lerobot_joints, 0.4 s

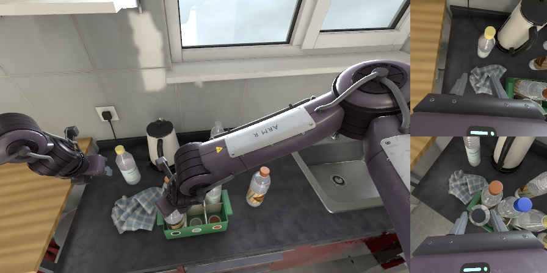R joints 105 6 -114 112 -49 -18 -33, 407 108 1003, 33 33 -89, 71 -71 0, 52. L joints 118 77 -123 122 -65 -18 -40, 479 341 1041, 42 6 -91, 16 -99 0, 52. Torso joints 815. Base. Head 0 44. Camera 138 3 1531, 72 0 -69, 0 -100 0
{"right_j1.pos": 104.6, "right_j2.pos": 6.2, "right_j3.pos": -113.9, "right_j4.pos": 111.9, "right_j5.pos": -49.4, "right_j6.pos": -18.3, "right_j7.pos": -33.0, "right_grip.pos": 47, "left_j1.pos": 117.9, "left_j2.pos": 77.1, "left_j3.pos": -123.5, "left_j4.pos": 121.5, "left_j5.pos": -65.3, "left_j6.pos": -17.8, "left_j7.pos": -40.3, "left_grip.pos": 47, "t1.pos": 815.2, "forward.pos": 0.0, "left.pos": 0.0, "turn_left.pos": 0.0, "pan.pos": 0.0, "tilt.pos": 43.5}

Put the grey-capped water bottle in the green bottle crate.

{"right_j1.pos": 108.2, "right_j2.pos": 10.8, "right_j3.pos": -111.1, "right_j4.pos": 111.1, "right_j5.pos": -52.2, "right_j6.pos": -13.5, "right_j7.pos": -33.1, "right_grip.pos": 50, "left_j1.pos": 117.8, "left_j2.pos": 76.9, "left_j3.pos": -123.5, "left_j4.pos": 121.5, "left_j5.pos": -65.3, "left_j6.pos": -17.8, "left_j7.pos": -40.2, "left_grip.pos": 47, "t1.pos": 815.1, "forward.pos": 0.0, "left.pos": -0.1, "turn_left.pos": 0.0, "pan.pos": 0.1, "tilt.pos": 43.5}
